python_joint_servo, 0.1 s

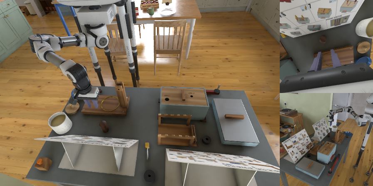R joints 44 109 -89 105 -72 86 60, 718 82 233, 0 0 -100, 0 -100 0, 28. Torso joints 674. Base. Camera 1166 443 848, -66 -15 -74, -13 99 -8
arm.servo_j([0.768, 1.898, -1.559, 1.827, -1.255, 1.503, 1.045])
arm.gripper.move(0.028)
torso.move(0.674)
base.move(0.000, 0.000, 0.000)

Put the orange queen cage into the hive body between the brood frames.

arm.servo_j([0.769, 1.899, -1.558, 1.829, -1.255, 1.503, 1.046])
base.move(0.004, -0.010, 0.000)
